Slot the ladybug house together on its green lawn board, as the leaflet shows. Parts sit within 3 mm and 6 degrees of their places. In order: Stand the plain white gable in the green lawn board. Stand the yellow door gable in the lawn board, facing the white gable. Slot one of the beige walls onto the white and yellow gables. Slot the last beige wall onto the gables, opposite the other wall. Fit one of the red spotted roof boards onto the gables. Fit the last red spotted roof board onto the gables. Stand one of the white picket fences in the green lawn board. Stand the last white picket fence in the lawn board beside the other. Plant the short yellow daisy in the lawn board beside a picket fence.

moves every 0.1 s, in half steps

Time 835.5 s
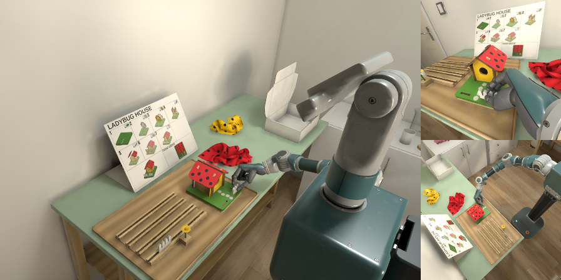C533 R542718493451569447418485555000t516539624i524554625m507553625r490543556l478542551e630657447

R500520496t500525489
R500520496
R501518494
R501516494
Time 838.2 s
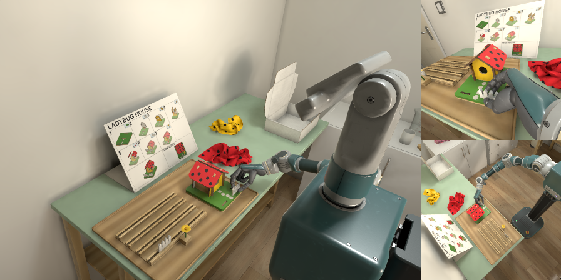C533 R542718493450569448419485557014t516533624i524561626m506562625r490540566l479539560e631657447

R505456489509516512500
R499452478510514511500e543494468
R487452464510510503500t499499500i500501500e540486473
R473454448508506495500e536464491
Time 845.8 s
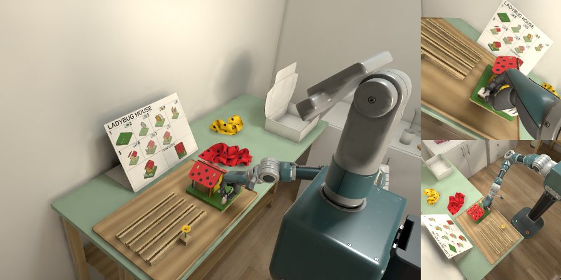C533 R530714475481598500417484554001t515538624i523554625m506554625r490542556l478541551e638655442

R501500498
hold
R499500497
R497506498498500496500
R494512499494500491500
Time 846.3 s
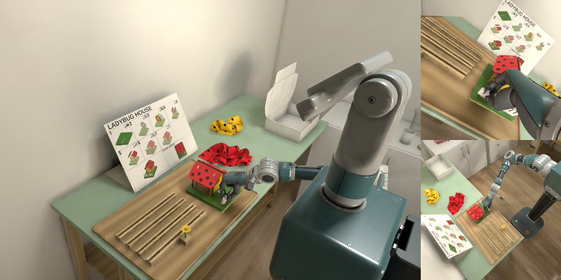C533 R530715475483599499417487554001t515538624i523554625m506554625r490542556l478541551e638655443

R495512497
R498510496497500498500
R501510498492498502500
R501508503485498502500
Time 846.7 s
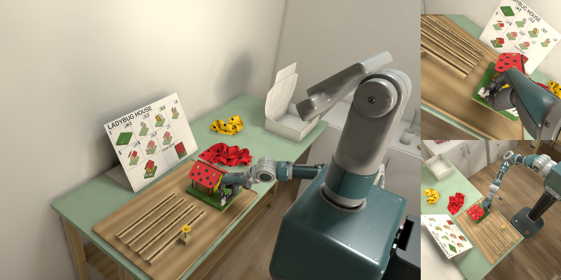C533 R529717475484599493416490554001t515538624i523554625m506553625r490542556l478541551e636655444

R501508503
R500506500496500500500
hold
hold
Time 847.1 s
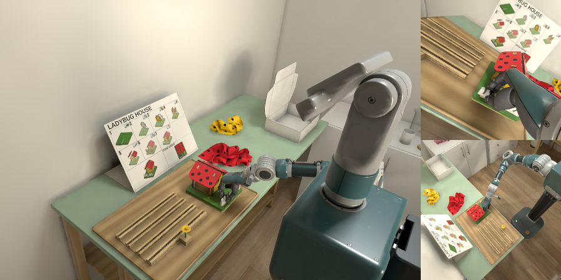C533 R529717475484598490416492554001t515538624i523554625m506553625r490542556l478541551e635654446

R502510497500500500500t501520492i498490496m500491496r500501500
R502516497499500502500t502527488i497487494m500488494
R502518497499498502500i497486494
R502520497499498502500t502527488
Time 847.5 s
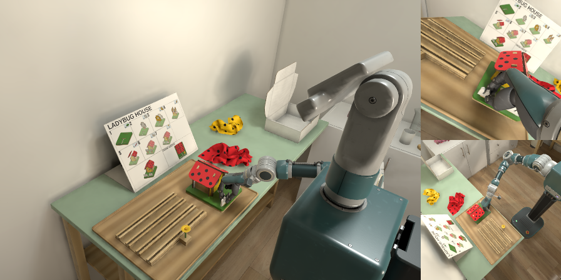C533 R529718475482598489416491554000t515538624i523553625m508553625r490543556l478541551e635654446

R502522497499500502500
R502524497499500502500i497488494
Rt503528487
hold
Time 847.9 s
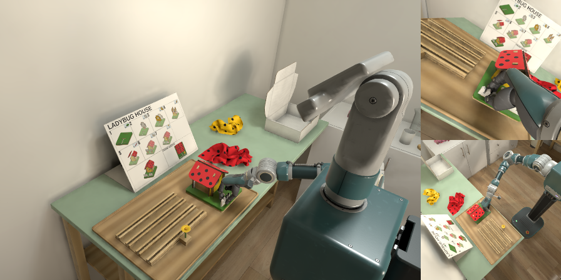C533 R529720476481598489416489554000t515538624i523553625m509553624r490543556l478541551e635654445

hold
R502522497502502501500
R502528497502502504500
R502526497502502501500
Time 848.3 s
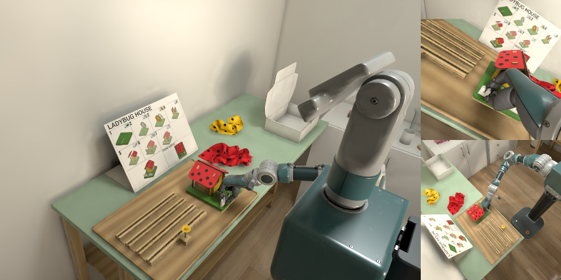C533 R529720476478597491417486554000t515539624i523554625m509553625r490543556l478541551e636655444

hold
hold
R499518497t502521491i498490496m497490495
R500512496t501507498i499497499m499497499
R499506497t500499500i500501500m501500500
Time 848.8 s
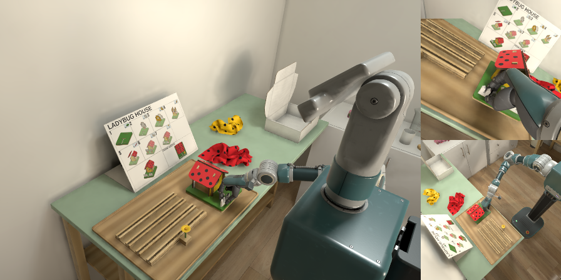C533 R529720476479597491417487555001t515538624i524554625m508554625r490543556l478541551e636656444

R500502496t500499500i500501500m501501500
R500502496500500500500t500498500i500502500m500502500
Rt500498500i500502500
Rt500495500i500505500m500506499r500499501l500499501
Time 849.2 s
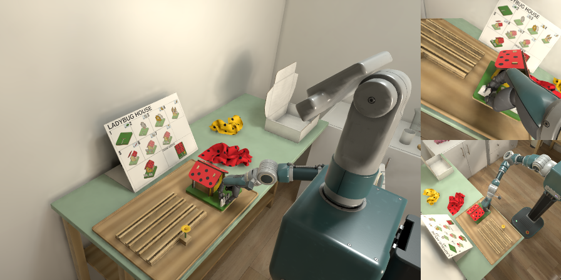C533 R529720476479597491417487555005t515537624i524557625m509556625r490543556l478541551e636655444

Rt500493501m499506500r500497503
Rt500493501m498504500r500498506l500499504
Rt500493501r500499504l501499504
R500500496t500496501r500500507l501499507
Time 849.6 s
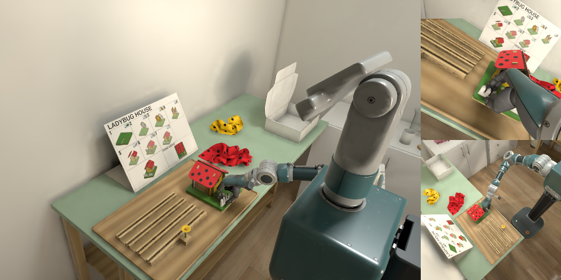C533 R529720476479597491417487555012t515534623i524561625m507562625r490540561l478540554e636655444

R500494496t500502500i500498500m499498500
R499486497t501510498i499495499m499495498r500500501l501500501
Rt502517495i499492498m499492497r500500497l501500497
R499494497t500497501i500501500m500501500r500500501l500500501
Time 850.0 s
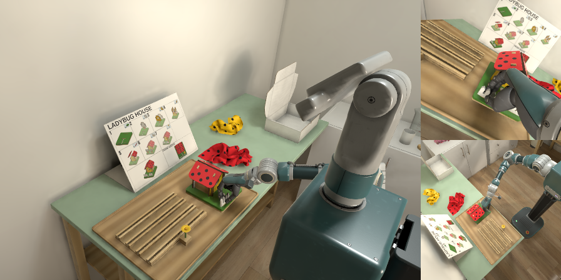C533 R529718476479597490417488555003t516539623i523557625m506557623r490540564l479539557e636655444

Rt499493502m500503502r500500502l500500502
Rt500507498i499496499m500497499r500500502l500500502
Rt503525490i498488496m499489495r500501498l500501498
Rt505536481i497482492m499483491r500500497l501500497
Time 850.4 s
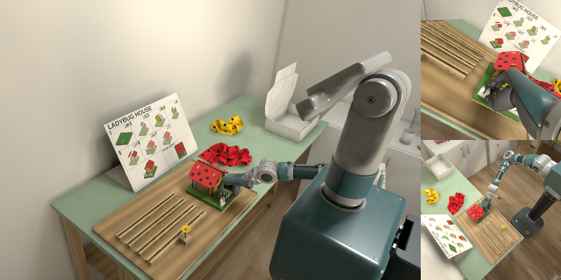C533 R529718475479597490417488555002t515540623i523557624m506556624r490540565l479539558e636655444

Rt504531483r500500497l501501497
R499502497t504530483i497483492m500485492r500500497l501501498
R499508497r500500497l500500498
R499514497l500500498
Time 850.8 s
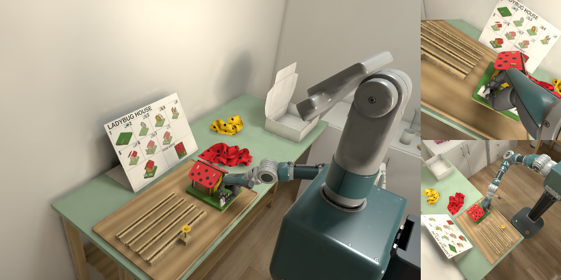C533 R529719476479597491417487555000t517541622i524556624m510555623r490540561l479540555e636655444

R498520496r500501497l500500498
R499522497
Rr500501497l500501498
R499520497
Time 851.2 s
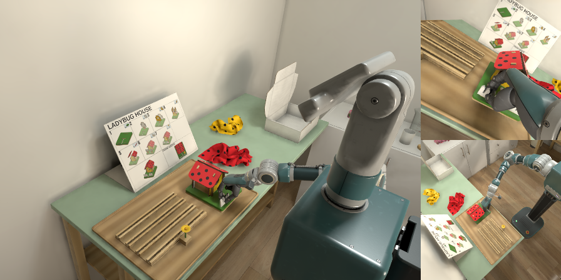C533 R529719476478597491417486555000t517541622i524556624m509555623r490541557l478541552e636655444

hold
Rt503530483i496484493m496486493r500501499l500501499
R500514496
R501506494
R501502494t501516494i498491497m498493497
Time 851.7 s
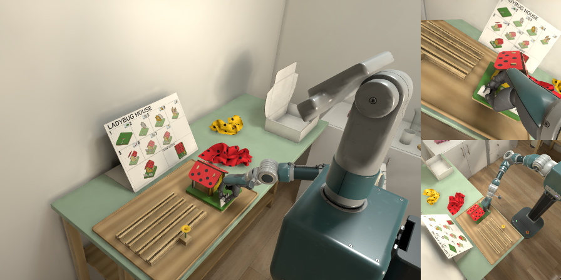C533 R529719475479597491417487555000t517542622i524556624m509556624r490542556l478542551e636655444

R501500494t500499500i500499500m500499500r500499500
R501500494t500499500i500501500m501500500
Rt500499499i500501499m501501499
Rt500499499i500502499m501502499
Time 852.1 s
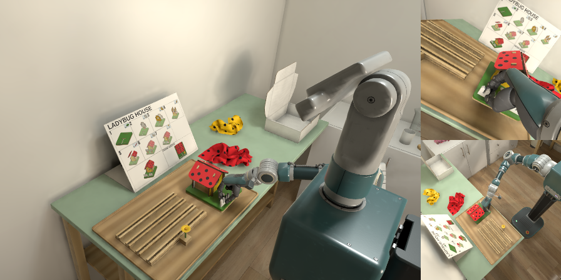C533 R530719475479597491417487555004t516539622i524558624m509557624r490541556l478542551e637655444

hold
hold
hold
Rt499494503i499502502m498502502r500499510l501497509
R502490497504500505500t499497502i499502501m496501501r500499509l501497508
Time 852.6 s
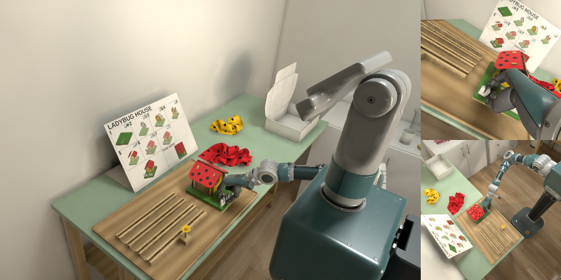C533 R530719475479597491417487555010t516535623i524561625m509560624r491540561l479540555e637655444

R506472494509502515500t499496501m497501501r500500508l501498507
R507462488515500518500t499499500r500500502l500500502e533486480
R505462480516494517500t500498500i500501500m500501500e531484484
R501468472516484512500t500496501i500502501m500503501
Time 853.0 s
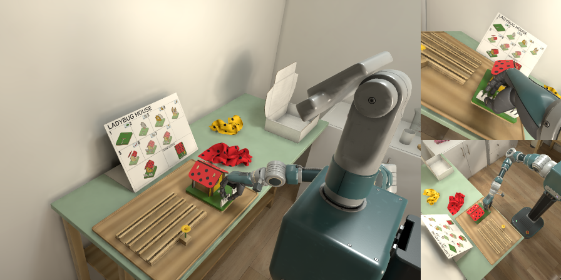C533 R530712473467594499418472551013t515533624i524562625m506561625r491540566l479539559e642653440

R500476462516476508500m500503501
R498480457517470503500t500495500i500504500m500505500
R498482454516466500500t500497500m500503500
R497484451515466498500t500496500i500504500m500504500
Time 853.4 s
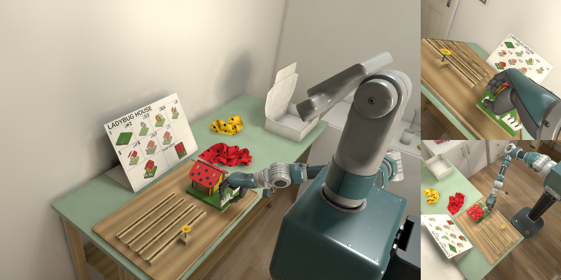C533 R530707464465594503410465527022t515528624i524566625m507565625r491540566l479539559e645644443

R498484450515466498500
R498486461512472500500
R500494481
R500498493502496501500
